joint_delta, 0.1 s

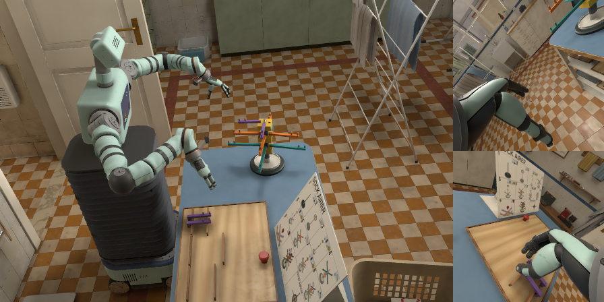R joints 40 82 -31 124 92 -127 166, 464 -399 148, 20 6 -98, 31 -95 0, 19, tips 12 23 104, 20 55 105, 6 56 105. L joints 49 65 -33 122 80 -101 88, 505 241 150, 0 0 -100, -100 0 0, 81, tips 13 10 103, 18 -89 104, 3 -90 105. Torso joints 223. Base. Camera 599 -1636 1256, -4 79 -61, 99 -3 -10

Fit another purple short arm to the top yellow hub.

R366550537521429576564500t500500500m500499500 L500499499499499499500500 B500500500
